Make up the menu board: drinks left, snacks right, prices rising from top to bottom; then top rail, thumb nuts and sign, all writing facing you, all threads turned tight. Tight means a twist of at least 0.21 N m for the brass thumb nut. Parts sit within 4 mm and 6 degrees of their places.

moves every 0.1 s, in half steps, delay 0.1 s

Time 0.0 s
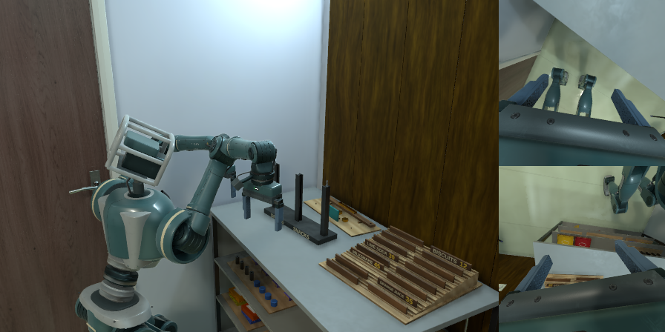C519 R510643544500600500427500569110e480608611 L474672676500600500573500431110e406630706

hold
R500496500 L500496500
R500486500e500486500 L500486500e500486500
R500472500e500470500 L500472500e500470500
R500460500e500460500 L500460500e500460500
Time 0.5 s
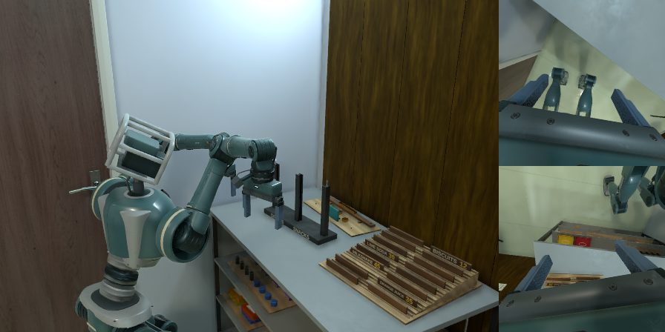C519 R510641544500600500428500569110e480606610 L474669676500600500573500431110e406629706

R500452500e500458498 L500452500e500458498
R500452500e500458498 L500452500e500456498
R500456500e500460498 L500456498e500458498
R500462500e500460500 L500460500e500462500
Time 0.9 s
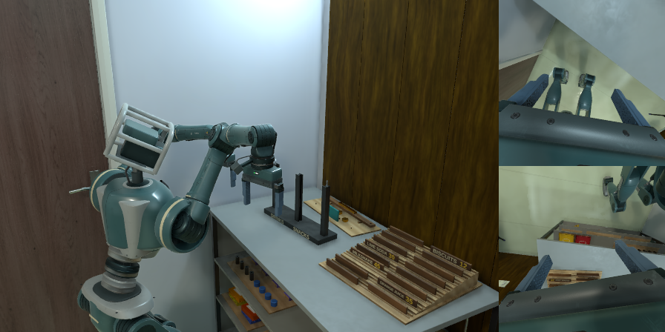C519 R510630544500600500428500569110e480597610 L474659676500600500573500431110e406619706

R500464500e500462500 L500464500e500462502
R500462500e500462502 L500464500e500462500
R500462500e500462500 L500462500e500462500
R500462500e500462500 L500460500e500462500
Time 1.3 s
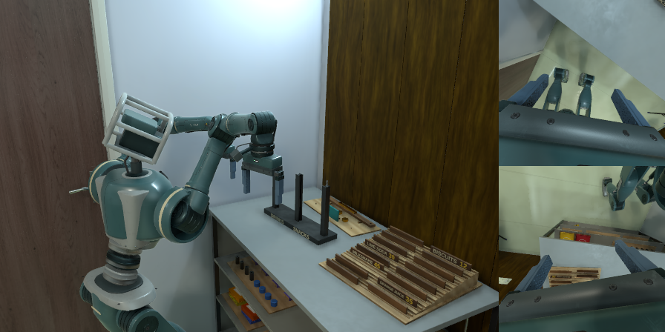C519 R510622544500600499428500569110e480588610 L474650676500600500573500431110e406610706

R500462500e500460500 L500460500e500462500
R500462500e500460500 L500462500e500462500
R500464500e500462502 L500466500e500462500
R500470500e501462504 L500472500e500464502
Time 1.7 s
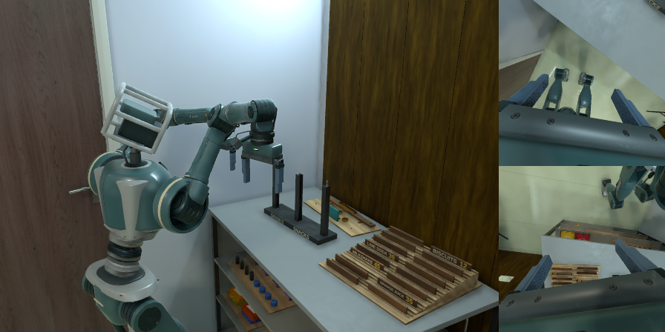C519 R510613544500600500428500569110e480580610 L474642676500600500573500431110e406602706

R500484500e501474504 L500482500e501476504
Le500490502
hold
L500500500
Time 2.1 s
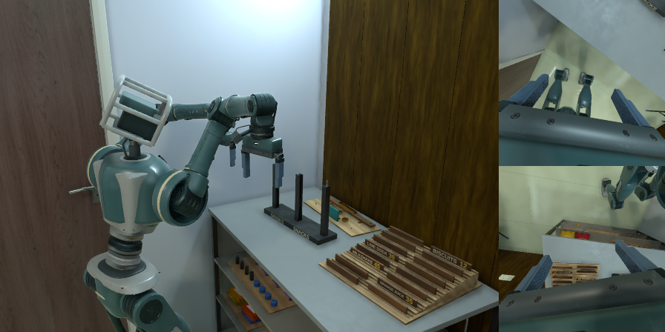C519 R510610544500600500427500569110e480574611 L474639676500600500573500431110e406597706

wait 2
R502500500
R512512500502500498500
R533536501505498495500
R554564503508500490500e524510495
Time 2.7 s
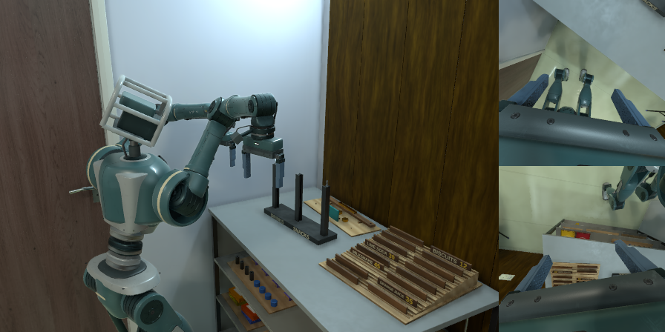C519 R511611544500600500427500569110e481574610 L474639676500600500573500431110e406597706

R571590506510502488500e529514494
R578610511513506483500e537518492
R580630514514514481500e545522491
R573644516515524483500e549526490
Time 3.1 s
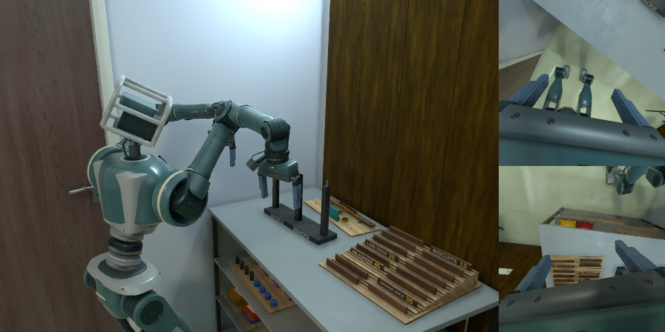C519 R526630545510599508428502570110e487578609 L474639676500600500573500431110e406597706

R556648513515534483500e548530486
R535650509513542485500e548534486
R511644502511550492500e546534484
R489632496505552497500e540532484
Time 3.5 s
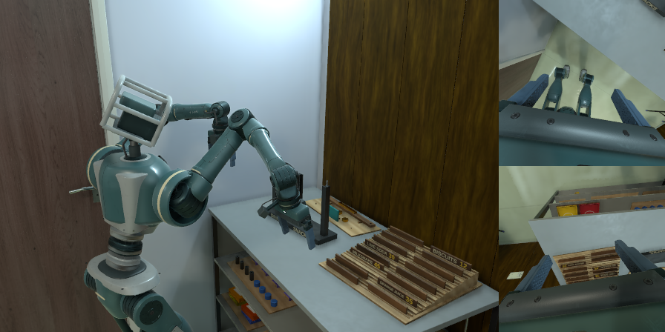C519 R538663548524596514447501585110e499584606 L474639676500600500573500431110e406597706

R470618492500552502500e536530486
R459594488497546505500e530526488
R457572488497538507500e522522489
R462550492497528507500e515516493
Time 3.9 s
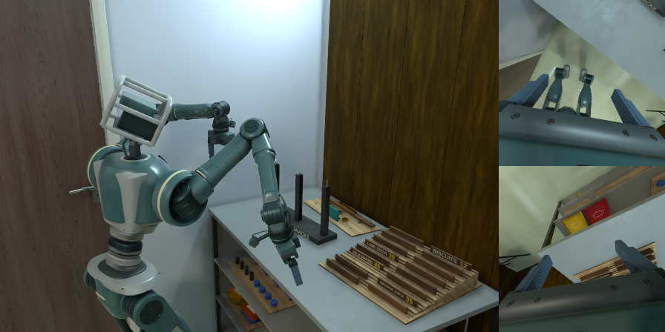C519 R533689547528596506483499599110e507591603 L474638676500600500573500431110e406596706

R474528495499516504500
R489510498
R498502500500502500500
hold
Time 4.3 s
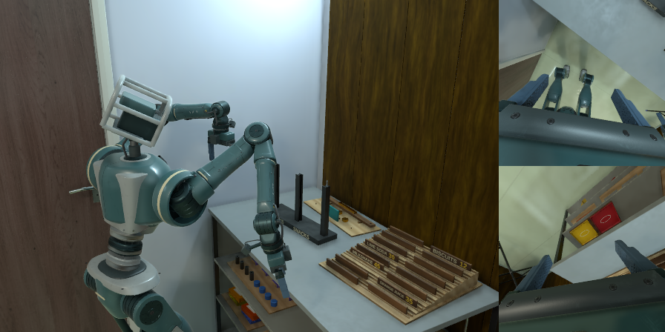C519 R527697545526597501497500600110e509594601 L474638676500600500573500431110e406597706

hold
hold
B500498502
B499495507
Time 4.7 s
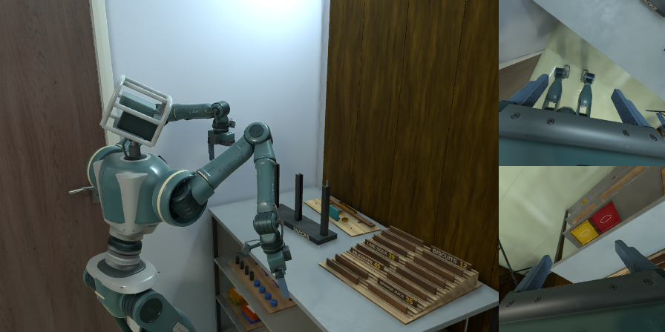C519 R528697546526597501498500600110e509594601 L474639676500600500573500431110e406597706

B498491513
B497487518
B496483523
B495480527
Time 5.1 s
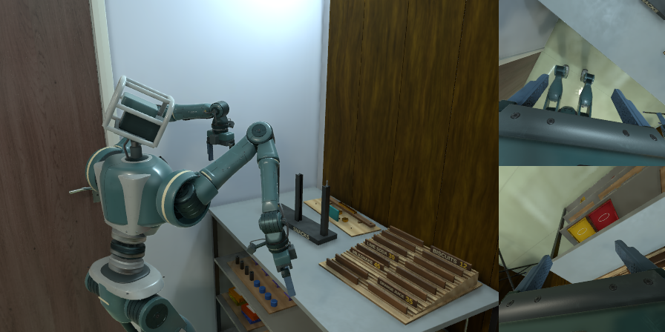C519 R534697548526597502492500600110e512594603 L473639675500600500576500435110e403597702

B494476532
B494474536
B494471540
B494468543
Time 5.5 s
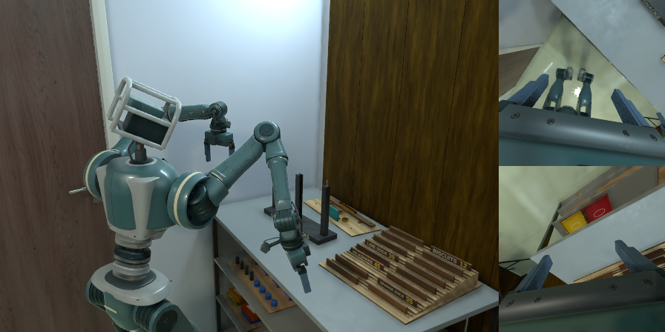C519 R544697552525597505483500599110e517594604 L471638673500600500582500443110e400597695

B493466546
B493465548
B492464550
B492462552
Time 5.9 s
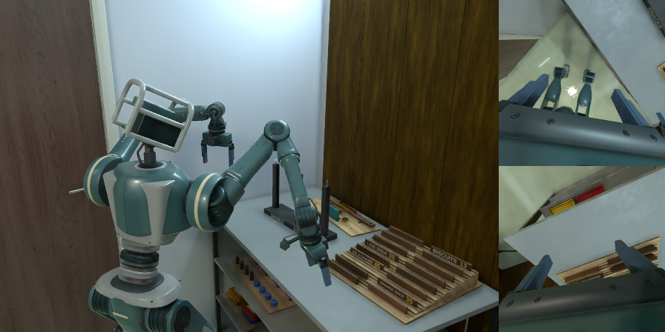C519 R559697561524597508469500595110e524594609 L470638670500600500589500455110e397597682

B492462552
B493462551
B493462551
B493463550
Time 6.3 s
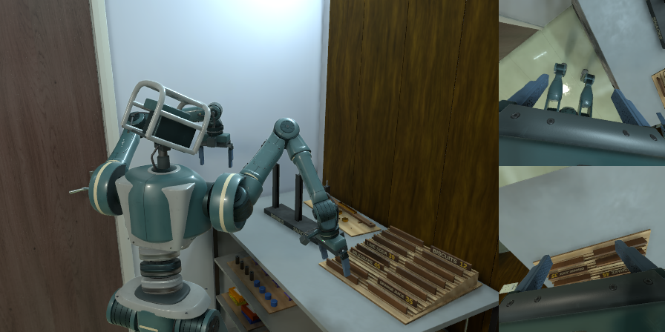C519 R574697573523597512454500589110e532594615 L468638667500600500595500470110e394597666

B493465548
B493466546
B493468544
B493471541
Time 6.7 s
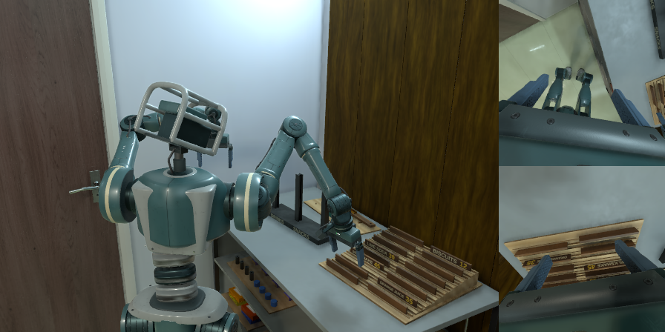C519 R587697588520597516440500580110e540594623 L468639663500600500599500486110e395597648

B494473537
B495476533
B496479529
B496482524
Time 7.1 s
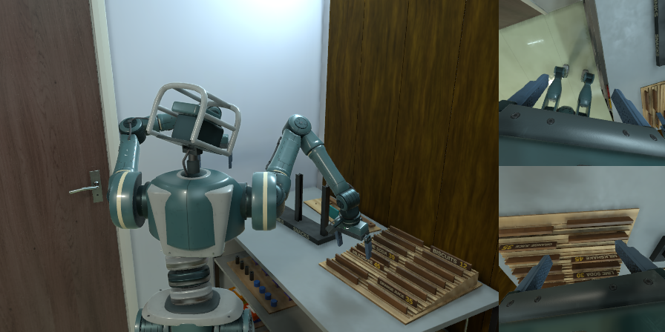C519 R594697598519597517433500574110e543594627 L468639661500600500600500496110e396597640

B496486519
B497490515
B499493509
B500497504
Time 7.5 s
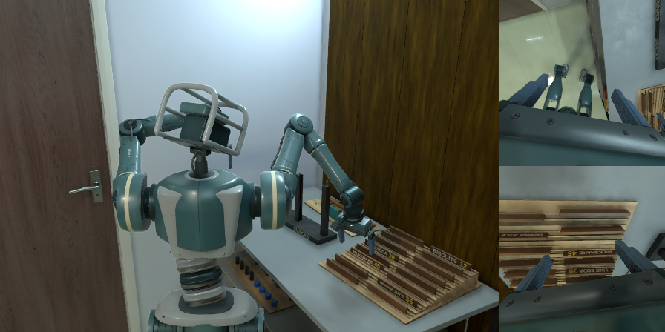C519 R597697604518597518429500570110e545594631 L467638660500600500600500501110e398597634

hold
hold
hold
hold
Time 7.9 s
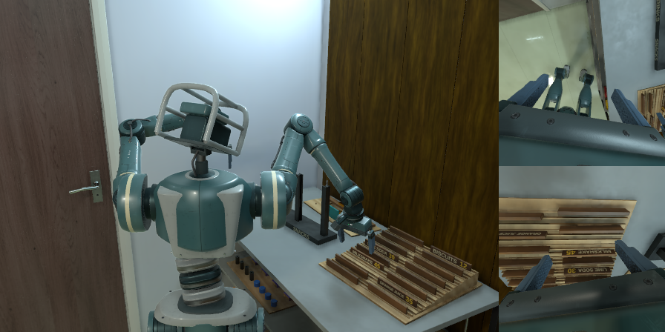C519 R597697604518597519428500570110e545594631 L467638660500600500600500502110e398597634

R521486514504500497460
R543470532509500492460
R567454549514500487460
R586444560517500482460
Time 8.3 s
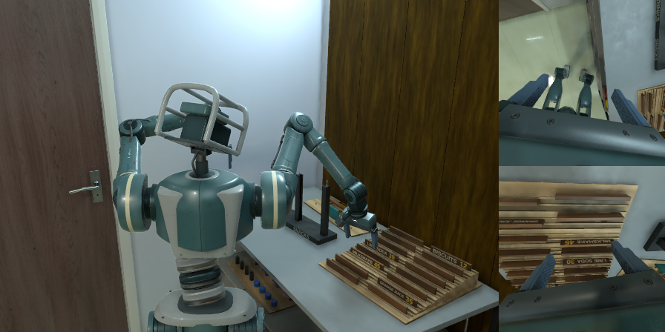C519 R604692609522595523428500570093e545592630 L467639660500600500600500502110e398597634

R591440563519500482460
R586442560519502482460
R569452549515502485460
R546466533508500490460
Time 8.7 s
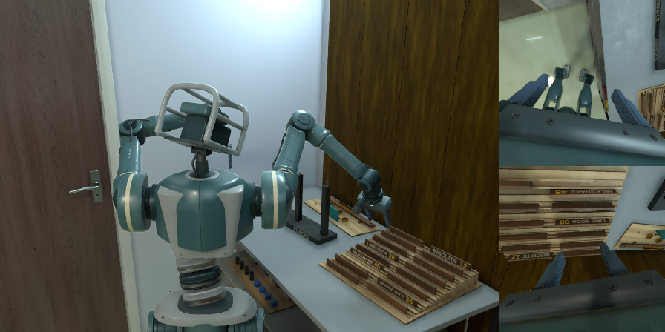C519 R623679622534587535429500570057e546590628 L467639660500600500600500502110e398597634

R524482518505500495500
hold
hold
hold
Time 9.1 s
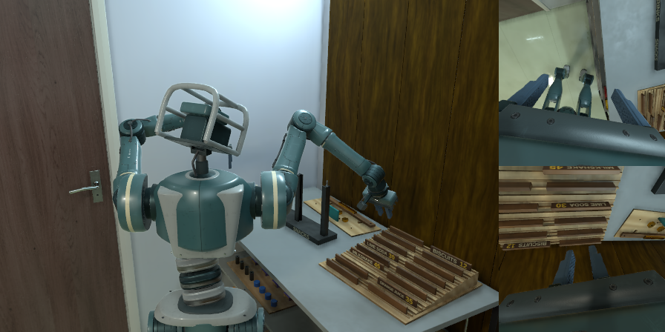C519 R628676625537585537429500570022e547590628 L467639660500600500600500502110e398597634

R503506504498484500500
R506510507496464503500e539500482
R510516510495444505500
R511520512493428504500
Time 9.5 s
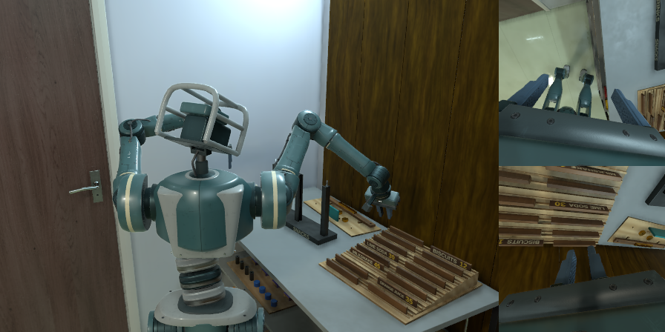C519 R629678627525587543414500550021e555590624 L467639660500600500600500502110e398597634

R513524514490420502500
R513524512488416502500
R514524509488416500500
R514524507489418498500
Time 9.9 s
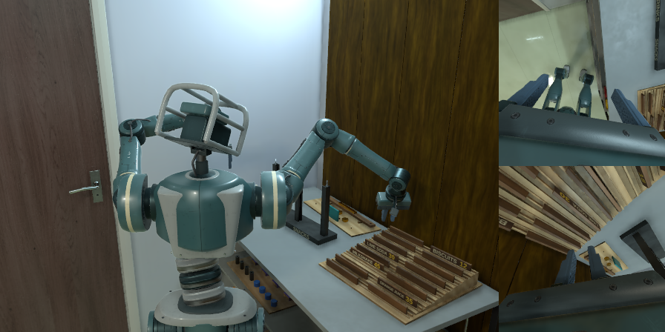C519 R631683629499590543400500497021e566596621 L467639660500600500600500502110e398597634

R516524507491416496500
R518522507491416496500
R518522507493416493500
R520524506494416491500
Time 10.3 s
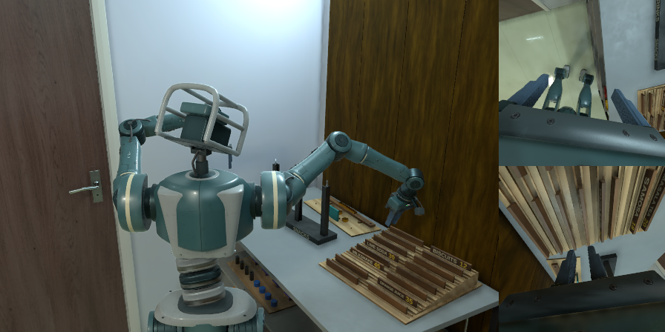C519 R635688630477593527422500437021e577607618 L467639660500600500600500502110e398597634

R522524506494416491500
R524524507496416491500
R524524507498416488500
R526524507500416488500
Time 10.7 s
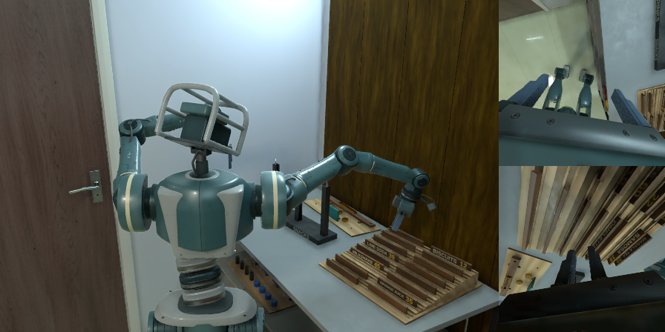C519 R640693631473596506477500403021e583619616 L467639660500600500600500502110e398597634

R526522509502418489500
R526524507504418489500
R526522509504420491500
R524520509504426491500
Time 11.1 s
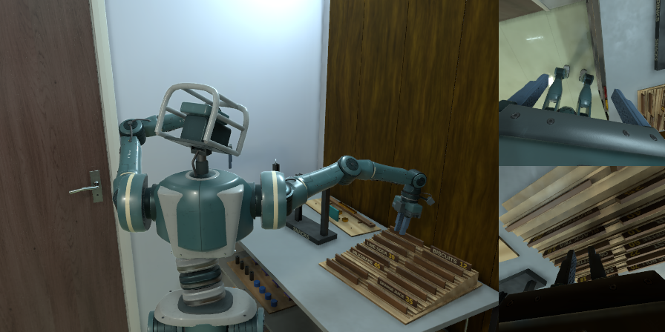C519 R646698633482598492540500408021e585628616 L467638660500600500600500502110e398597634

R520516506505444493500
R511510506505462497500
R507504503504480497500
hold
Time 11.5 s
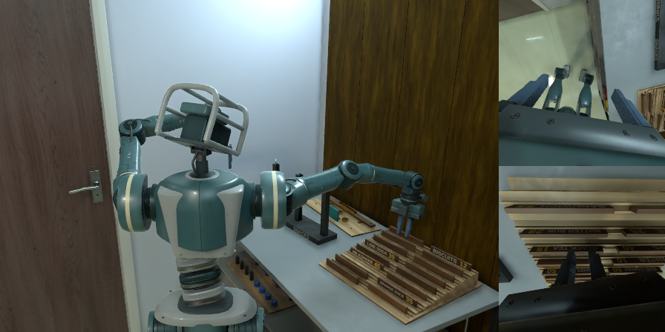C519 R649701634490599489572500430021e586632615 L467639660500600500600500502110e398597634

R500500502
hold
hold
R483496475495502505500
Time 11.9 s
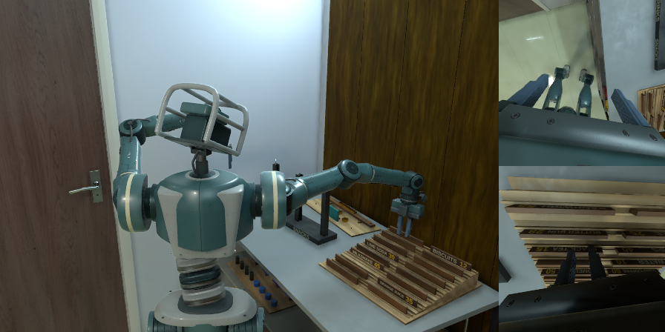C519 R650701634490599489572499431021e586632616 L467639660500600500600500502110e398597634

R463492448490504510500e480452521
R443486424485506515500e474442522
R428482400480506521500e471444520
R425480393478506523500
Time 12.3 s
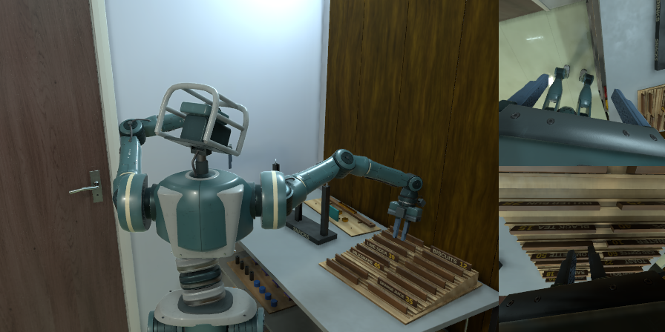C519 R640699621481596481570500428021e582623619 L467639660500600500600500502110e398597634

R428482398478506523500
R443486422483504518500
R460490445488504513500
R479494470
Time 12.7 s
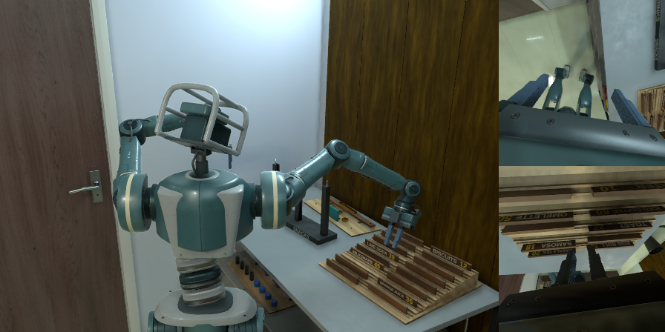C519 R626696602466589470567500426021e577615622 L467639660500600500600500502110e398597634

hold
R500500500
hold
R500500500500502500500
R496504493503514495500
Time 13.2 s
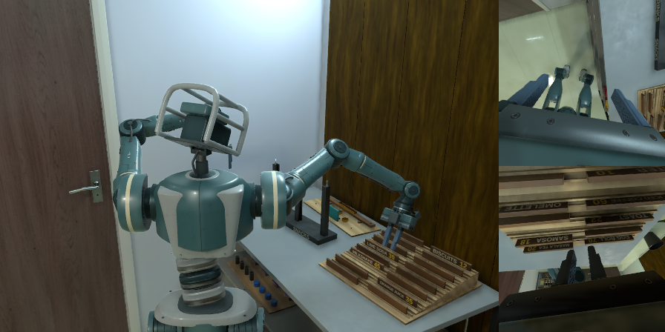C519 R624696599464588469566500425021e576614622 L467639660500600500600500502110e398597634

R494508483506530491500
R490510471509546486500
R488514464510560480500
R488516460509568476500
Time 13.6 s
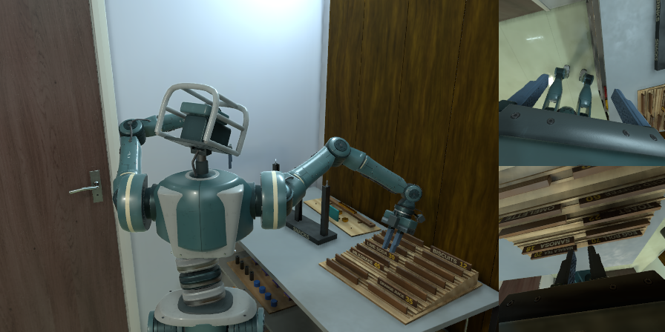C519 R623697596465592480549500413021e577612621 L467639660500600500600500502110e398597634

R489516457506572472500
R489516455500570471500
R490514451496572472500
R489514449494572473500
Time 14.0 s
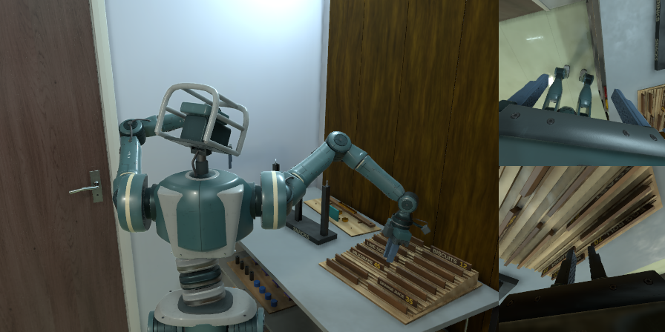C519 R620701586480598500497499400021e576606618 L467638660500600500600500502110e398597634

R491514447490570473500
R491514447487570476500
R489516445485572477500
R487526448482566481500
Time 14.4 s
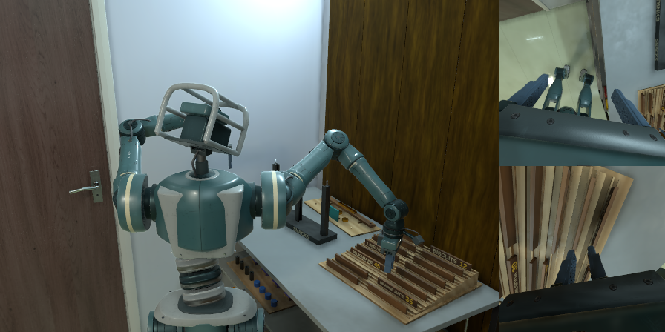C519 R618704575500600499444499417021e575606620 L467639660500600500600500502110e398597634

R488536453483558487500
R492544469488536492500
R495544487495514497500
R500528498
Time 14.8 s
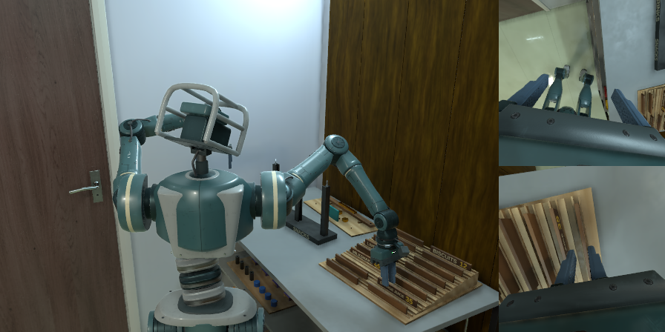C519 R615712565508599486415500447021e576611622 L467639660500600500600500502110e398597634

hold
hold
hold
hold
R500520500
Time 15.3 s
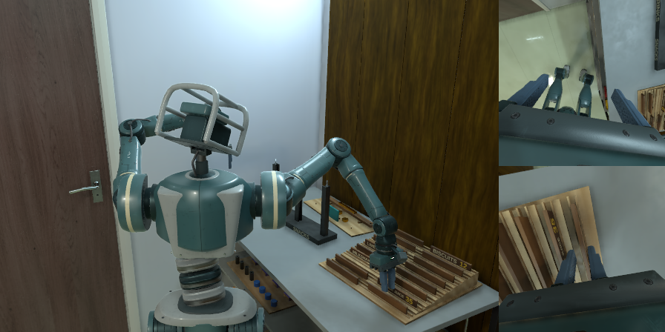C519 R615715565509599485414500448021e577613621 L467639660500600500600500502110e398597634

R500538500
R500542500e521510481
R500536500500500500478e517510484
R500520500
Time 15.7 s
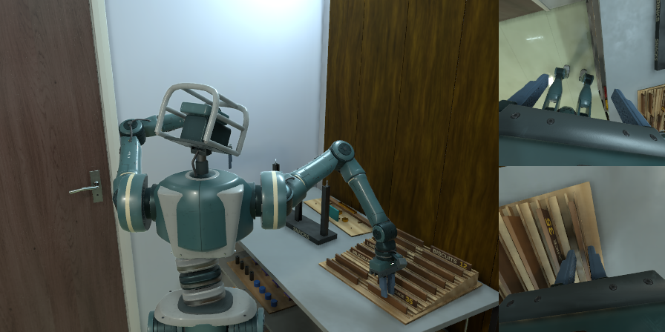C519 R615723565508599485415500448021e581616617 L467639660500600500600500502110e398597634

hold
hold
hold
hold
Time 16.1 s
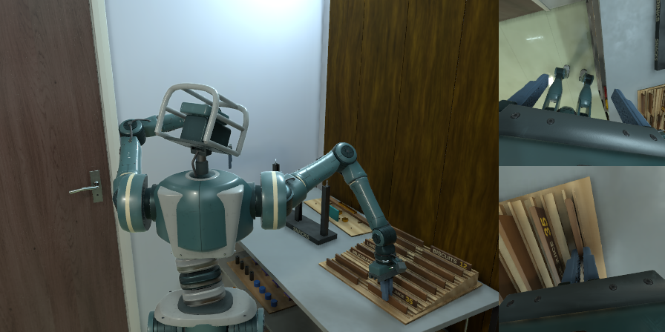C519 R615724565509599485415500448007e581616617 L467639660500600500600500502110e398597634

R500496500
R500478500
R500454502
R499428504500498500500
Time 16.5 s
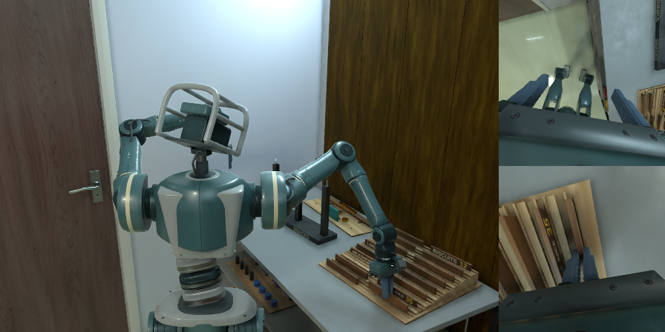C519 R615719565509599485415500448007e579614619 L467639660500600500600500502110e398597634

R494412511500490500500
R485412544500466500500
R475414579498442500500
R468420594498430500500
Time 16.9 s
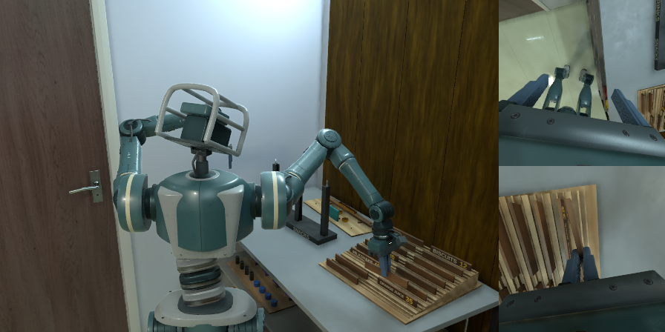C519 R613702572511598487425500433007e569606625 L467638660500600500600500502110e398597634

R466424601500424502500
R466428601500424502500
R468428601500424500500
R466426601500424500500e400450488
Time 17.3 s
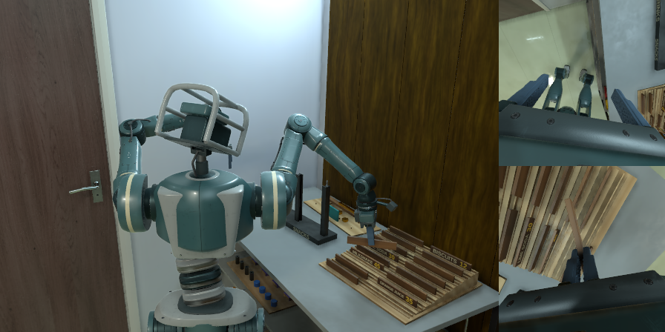C519 R606685594517598495474499403007e544594631 L467639660500600500600500502110e398597634

R464424601500424502500
R466426601502424502500
R466426603502424502500
R464426601500426502500
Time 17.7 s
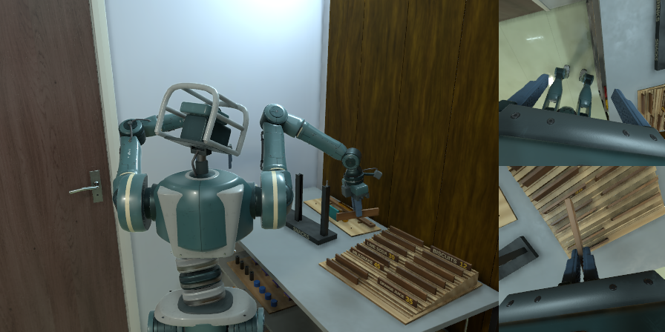C519 R598668616517598505532499405007e523584628 L467639660500600500600500502110e398597634

R462426602500424500500
R460434604500422500500
R457446609500422502500
R454468612502424502500
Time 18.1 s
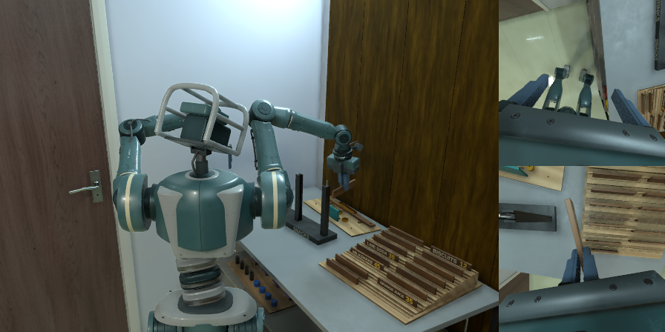C519 R590652640511599513580499440007e512579622 L467639660500600500600500502110e398597634

R449486617502422502500e503494495
R443498620502422500500e511502504
R444504616500426500500e517510515
R444508616500426502500
